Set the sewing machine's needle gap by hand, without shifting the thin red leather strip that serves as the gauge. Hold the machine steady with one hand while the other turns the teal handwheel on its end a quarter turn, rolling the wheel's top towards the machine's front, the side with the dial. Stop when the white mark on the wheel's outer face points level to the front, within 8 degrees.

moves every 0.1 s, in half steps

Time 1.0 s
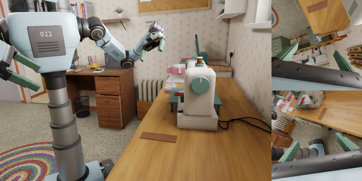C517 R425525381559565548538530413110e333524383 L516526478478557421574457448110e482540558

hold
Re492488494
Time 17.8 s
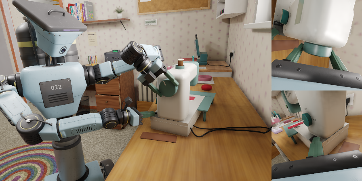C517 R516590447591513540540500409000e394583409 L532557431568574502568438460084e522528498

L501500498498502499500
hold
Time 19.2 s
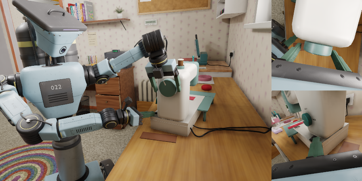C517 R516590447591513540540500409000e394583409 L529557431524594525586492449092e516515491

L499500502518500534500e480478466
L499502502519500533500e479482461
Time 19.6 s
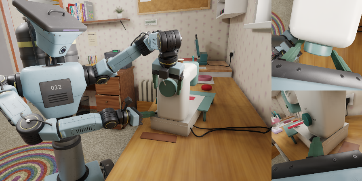C517 R516590447591513540540500409000e394583409 L529557432500593538585520451092e512511483

L499502502519502533500e469484444
L499502502514502525500e467480450
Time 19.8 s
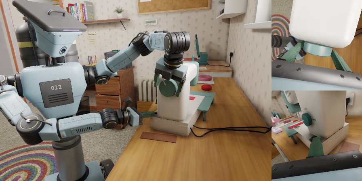C517 R516590447591513540540500409000e394583409 L529557432488589544581535452092e508510477

L499500502507500515475e476486468
L500502503503500507500
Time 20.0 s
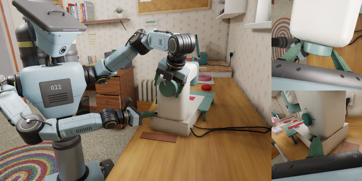C517 R516590447591513540540500409000e394583409 L528557432483586547578541453089e505508474

L502502501500500503500
hold
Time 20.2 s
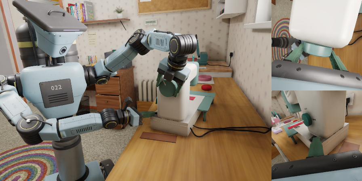C517 R516590447591513540540500409000e394583409 L528557432482586547578542453076e505509473

hold
hold
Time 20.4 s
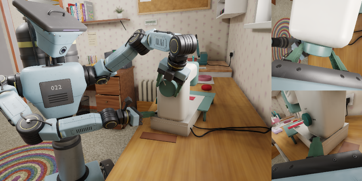C517 R516590447591513540540500409000e394583409 L528557432482586547578542453076e505509473

L500502500498500496500
L500502500494500488500
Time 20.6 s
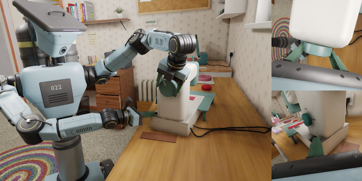C517 R516590447591513540540500409000e394583409 L529557432484587546579539453076e505508474

L500502500489500480500
L503502500485500472500
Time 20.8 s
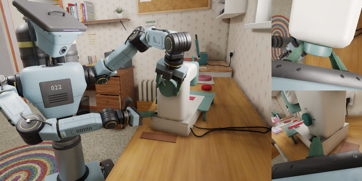C517 R516590447591513540540500409000e394583409 L529558432492590542582530451076e505506477

L503502500485500470500
L503502500485500470500
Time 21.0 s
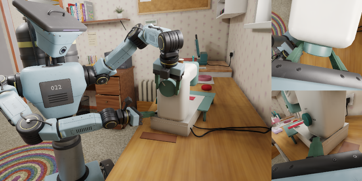C517 R516590447591513540540500409000e394583409 L529558432500593537584520450076e504502482

L503500500485500470500
L503500500483500469500
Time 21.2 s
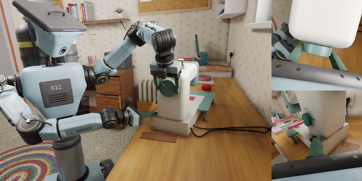C517 R516590447591513540540500409000e394583409 L529558432511594531586507449076e504499486

L503500500483500469500
L503500500485500470500
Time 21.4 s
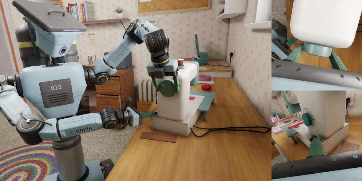C517 R516590447591513540540500409000e394583409 L530558431525594523585490449076e502497490

L503500500485500470500
L503500500485500470500
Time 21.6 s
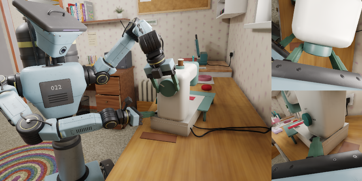C517 R516590447591513540540500409000e394583409 L530558431536592517583477450076e501494494

L503500500483502469500
L503498500485502470500
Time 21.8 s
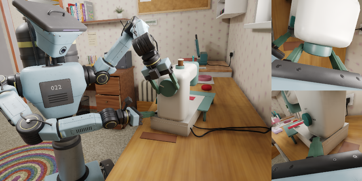C517 R516590447591513540540500409000e394583409 L530558431547588511580464452076e500492497

L503498500485502470500
L503498500486502468500
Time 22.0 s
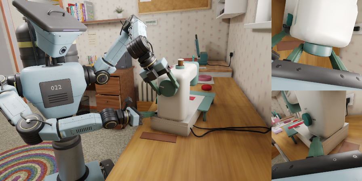C517 R516590447591513540540500409000e394583409 L531557431556582506575452455076e498490499

L503498500488504475500
L502498501495504487500
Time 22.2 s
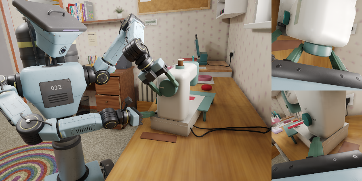C517 R516590447591513540540500409000e394583409 L531557430563578502571444457076e496489500

hold
hold
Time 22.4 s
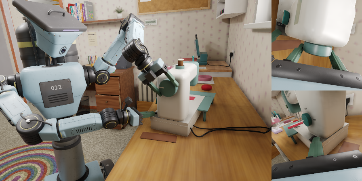C517 R516590447591513540540500409000e394583409 L531557430563578502571444457076e496489500

R492502494 L501498498e489490495
R478488490 L503498500
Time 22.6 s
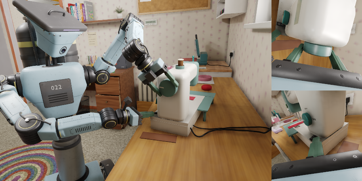C517 R515590446591515540540500408000e393582408 L531557430563578502571444457076e495488499

R460484480e468488458 L506500509
R447488475500500500540e450518460 L514500522502502497500
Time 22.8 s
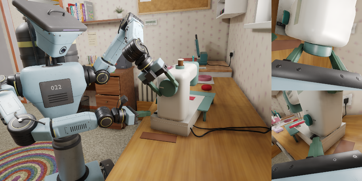C517 R510588444590515540540500408000e390579403 L531557431563578501571444457076e495487500

R441496473500500500540e444526461 L527500546e530524548
R444498478500498500540e446520465 L536500564e551546570
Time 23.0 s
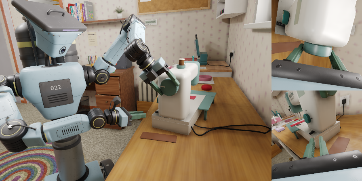C517 R503588441591515540540500408022e384583399 L534557435563578501570443457076e497490504

R459502486499498502540e458512476 L538500568e547548569
R471502489500500500531e474506484 L533498557e529536559
